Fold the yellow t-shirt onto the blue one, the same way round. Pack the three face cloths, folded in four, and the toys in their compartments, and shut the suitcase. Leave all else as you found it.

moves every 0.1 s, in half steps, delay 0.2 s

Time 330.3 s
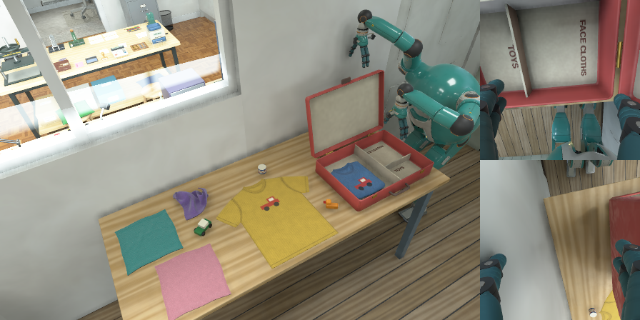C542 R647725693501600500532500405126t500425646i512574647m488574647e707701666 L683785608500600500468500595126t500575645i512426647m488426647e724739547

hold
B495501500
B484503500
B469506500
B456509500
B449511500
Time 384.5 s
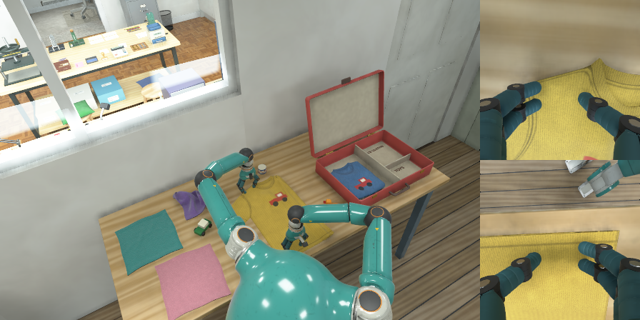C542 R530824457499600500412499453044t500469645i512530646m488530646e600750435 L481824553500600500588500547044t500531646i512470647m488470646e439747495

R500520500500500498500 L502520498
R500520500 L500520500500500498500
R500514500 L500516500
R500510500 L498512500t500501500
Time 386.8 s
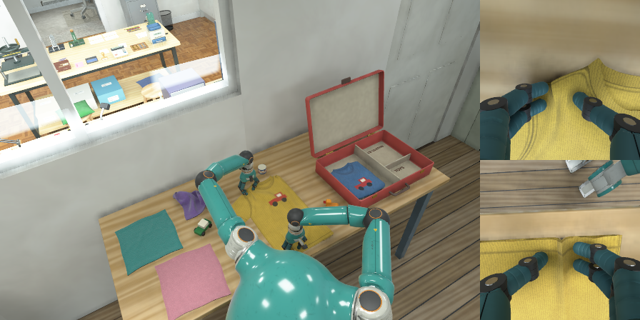C542 R529829457499600500412500453028t500477646i512523646m488523646e599753436 L482828553501600500588499547028t500523646i512479647m488477646e439748495

Rt500506500i500496501m500496501 Lt500495500i500506500m500504500
Rt500506500i500496500m500495500 Lt500495500i500506500m500505500
Rt500506500i500495500m500494500 Lt500495500i500506500m500505500
Rt500506500i500495500m500494500 Lt500495500i500506500m500504500
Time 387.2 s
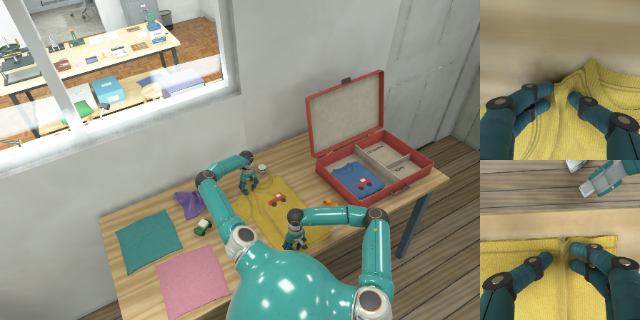C542 R529829457500600500412500453018t500484646i512519647m488518647e599753436 L482828553501600500588499547017t500518646i512485647m488482647e439748495

Rt500506500i500495500m500495500 Lt500495500i500506499m500505500
Rt500506500i500495500m500495500 L498508500t500495500i500506499m500505500
Rt500506500i500495500m500494500 Lt500495500i500506500
Rt500506500i500495500m500494500 Lt500499500m500505500
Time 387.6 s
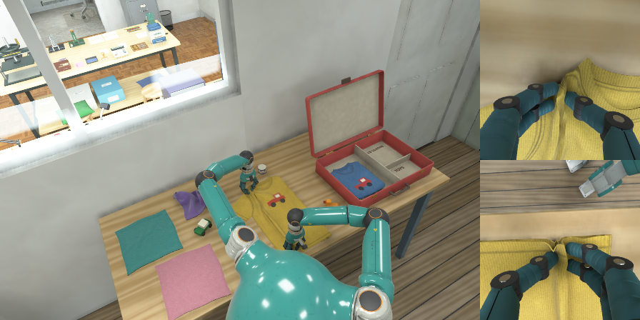C542 R529829457500600500412500453006t500490646i512514647m488512647e599753436 L482828553501600500588499547006t500513646i512491647m488487646e439748495

Rt500502500i500494500m500494500 Li500507499m500505500
Rt500501499i500494499m500498499 L498508500t500500499i500502499m500506500
Ri500493499 L498506500m500506500
Ri500492499 Lm500507499
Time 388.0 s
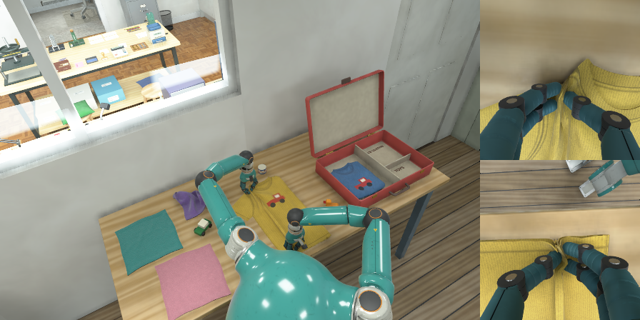C542 R529828457500600500412500453000t500493647i512510648m488509648e599753436 L482828552501600500588499547003t500513646i512495648m488491647e439748495

R502506500t500509496i500494497m500493497 Li500503499m500502499
Rt500520490i500486493m500484493 Lt500487494i500511495m500509495
Rt500529482i500479488m500477489 Lt500476488i500519490m500517491
Rt500531479i500476486m500476487 L500506500t500469482i500525486m500524487
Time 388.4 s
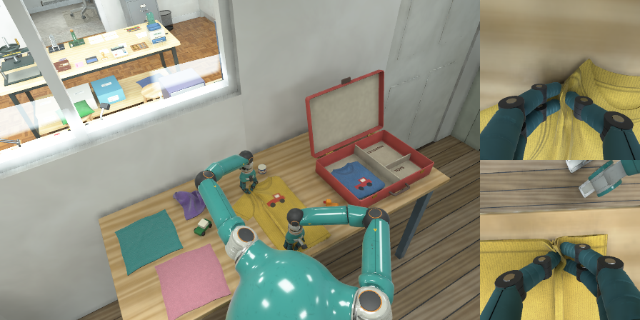C542 R529828457500600500412500453000t500493646i512508648m488509647e599753436 L481828552501600500588500547003t500514646i512494647m488494647e439748495

Rt500530480i500476487 L500506500t500470482m500523487
hold
R502506500 Li500524486
L500508500
hold
hold
hold
R500508500 L500506500
hold
R502506500
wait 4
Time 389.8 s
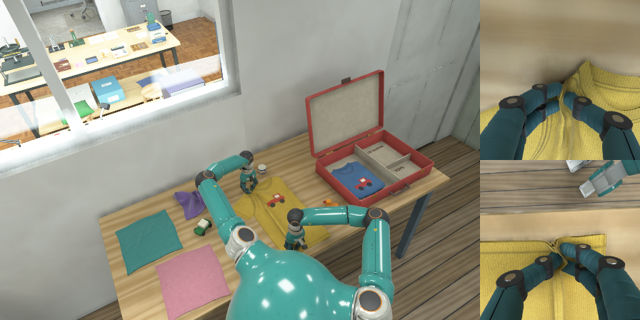C542 R529829457500600500412500453000t500495645i512507647m488507646e599753436 L482828553501600500588500547000t500512645i512495647m488494646e439748495

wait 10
R508488503 L506490504
R517468509 L513474509500500502500
R521458511 L517464511
R523458511 L519462511
R523462511 L523462513
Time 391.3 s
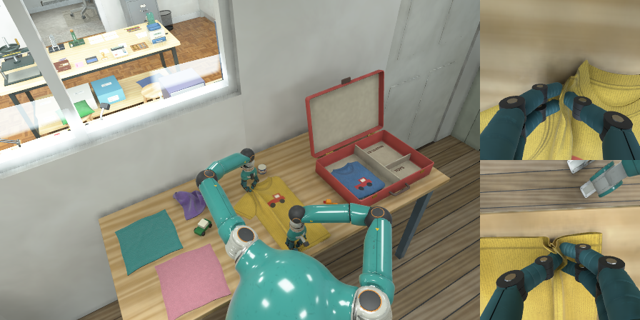C542 R532824459500600500412500453000t500495645i512507647m488507646e601751435 L483824554500600500588500547000t500512645i512495647m488494647e440748496

R525464512 L527464514
R527464514 L529466514
R529466514 L529466514
R531468514 L529466516
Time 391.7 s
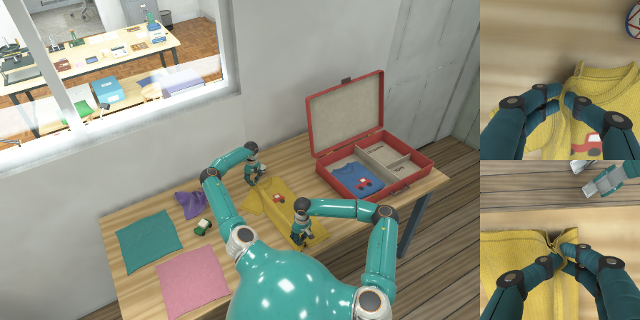C542 R537816461500600500412500453000t500495645i512507647m488507646e605746433 L489816557500600500588500547000t500512645i512495647m488494647e444746497

R531466516 L531466516
R531466516 L531468516
R529466514 L529468516
R527466514 L529466514
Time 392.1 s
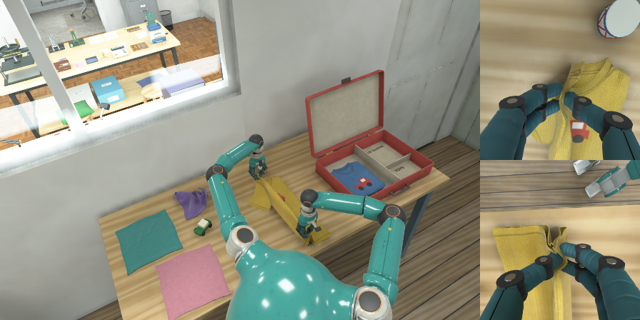C542 R544808465500600500412500453000t500495645i512507647m488507646e609742430 L495808560500600500588500547000t500512645i512495647m488494647e451745500

R529466514 L529466514
R529466514 L529466514
R529468514 L529466514
R529466514 L529466516
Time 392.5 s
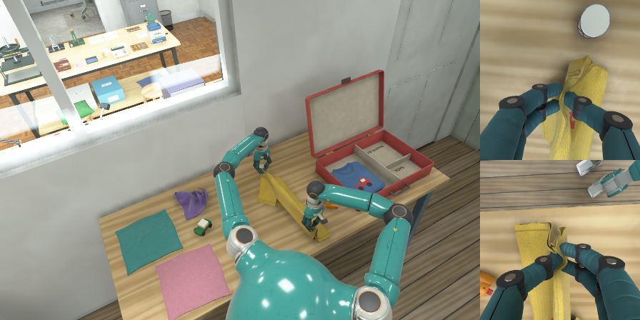C542 R550801468500600500412500453000t500495645i512507647m488507646e613739428 L502801563500600500588500547000t500512645i512495647m488494647e459744502

R529466514 L529468516
R529466516 L529468516
R529466516 L529466516
R529466514 L529466516
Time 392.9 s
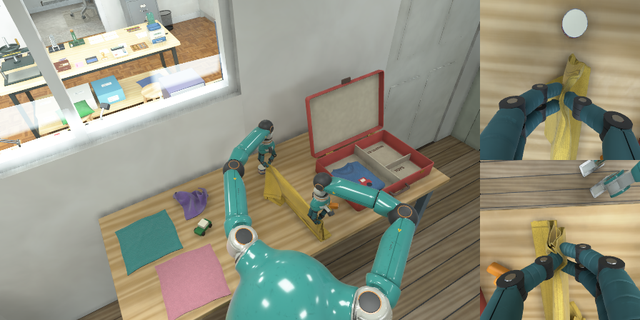C542 R558792472500600500412500453000t500495645i512507647m488507646e616735425 L509792567500600500589500547000t500512645i512495647m488494647e473742503

R527470512 L529468514
R516482507 L516482507
R506494504 L504494502502500502500
hold
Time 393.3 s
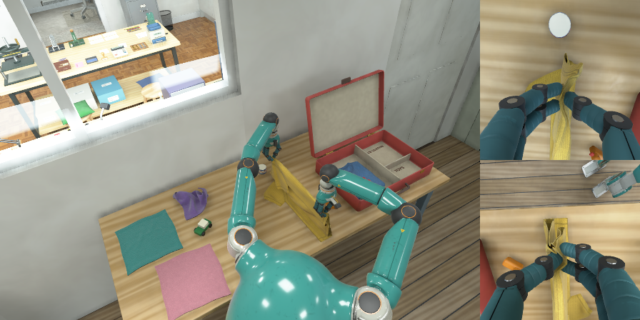C542 R563786475500600500412500453000t500495645i512507647m488507646e617733423 L515786570500600500589500546000t500512645i512495647m488494647e485741502

hold
hold
hold
hold
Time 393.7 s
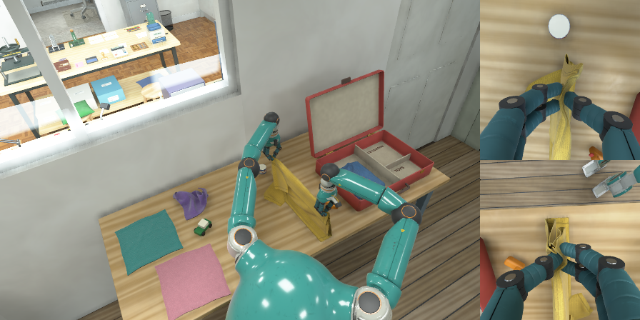C542 R563786475500600500412500453000t500495645i512507647m488507646e617733423 L514786570499600500589500546000t500512645i512495647m488494647e486740502

hold
hold
hold
hold
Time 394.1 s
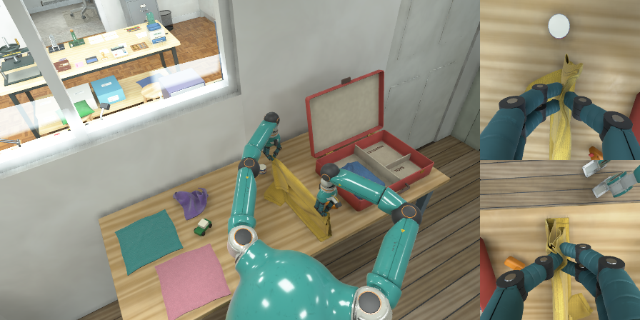C542 R563786475500600500412500453000t500495645i512507647m488507646e617733423 L514786570499600500589500546000t500512645i512495647m488494647e486740502

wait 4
R490508493 L490510495
R479518487 L481518489
R473522488 L475520490498500498500
R475522488 L475520488
R479522487498502500500 L477522487
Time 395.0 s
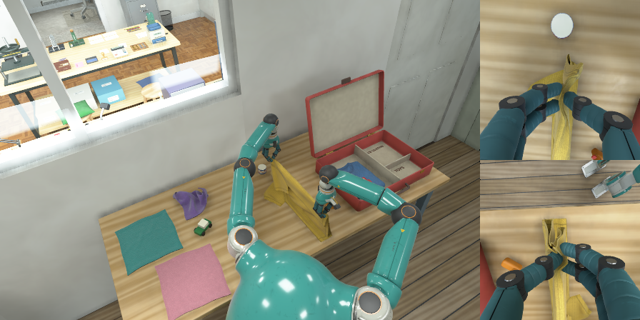C542 R561788474500600500412500453000t500495645i512507647m488507646e617733424 L512788569499600500589501546000t500512645i512495647m488494647e479741503

R477522487 L479522489
R475522488 L479522489
R477522489 L477522487
R479522489 L477522489
